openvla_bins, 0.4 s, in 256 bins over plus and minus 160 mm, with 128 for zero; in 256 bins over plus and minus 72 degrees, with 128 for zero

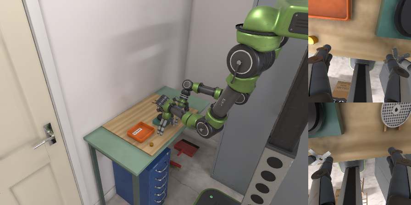R 203 98 1499, 3 81 58, 60 -48 64, 126, tips 0 -75 146, 12 74 147, -12 74 147. L 83 171 1377, -6 88 48, 60 -35 72, 126, tips 0 74 146, 12 -74 147, -12 -74 146. Base. Camera 1795, 2 -85 -53

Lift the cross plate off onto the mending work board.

128 144 138 128 128 128 255 128 127 128 128 128 128 128 128 128 127 144 138 128 128 128 255 128 129 128 128 128 128 128 128 128 128 128 128
